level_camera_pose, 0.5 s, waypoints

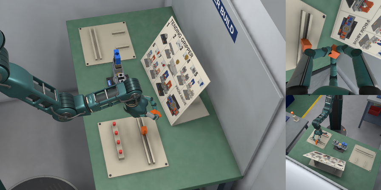R 77 1422 981, 62 76 20, 77 -64 5, 19, tips 0 -15 151, 16 9 153, -17 10 152. Base. Camera 1548, 2 80 60, 100 -2 0
R519855495562576520577436505019t500500500i500500500m500500500 B500500500

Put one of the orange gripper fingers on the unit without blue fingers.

R507842518554583512569464437004t500507496i481494491m519494491
